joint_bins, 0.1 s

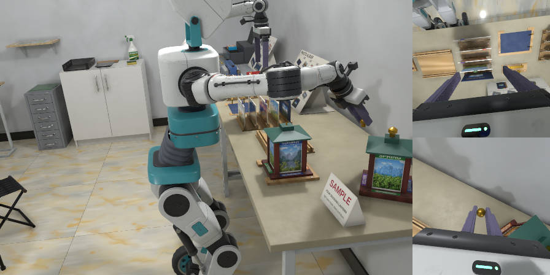R joints 105 50 -108 98 -104 49 37, 637 -216 163, 61 20 -77, 32 -95 1, 25. L joints -29 124 46 96 121 -98 29, 420 360 292, 0 0 -100, 0 100 0, 128. Torso joints 327. Base. Camera -44 -1366 634, 9 92 -37, 99 -13 -7

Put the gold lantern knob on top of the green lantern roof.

128 137 135 132 154 132 85 1 128 128 128 128 128 128 128 255 128 128 128 128
